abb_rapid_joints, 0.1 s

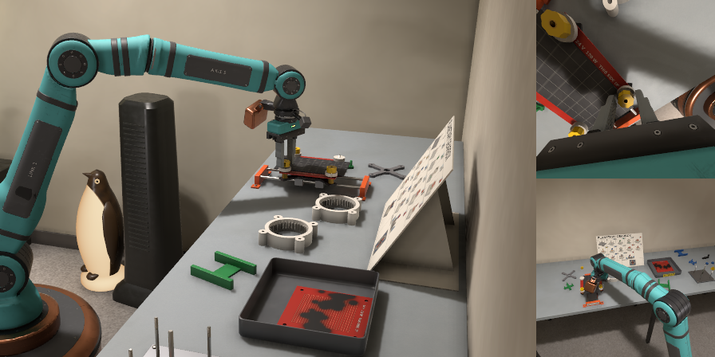R joints 1 18 84 0 77 -125, 836 -19 91, 0 0 -100, -83 -56 0, 34. Base. Camera 358 -1676 687, 23 91 -35, 97 -24 2
MoveAbsJ [1.4,17.9,84.4,0.0,77.3,-125.3], vmax, fine, tool0;
g_MoveTo 34.3;
Set_base [0.0,0.0,0.0];

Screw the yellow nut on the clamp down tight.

MoveAbsJ [1.4,17.9,84.4,0.1,77.4,-149.0], vmax, fine, tool0;
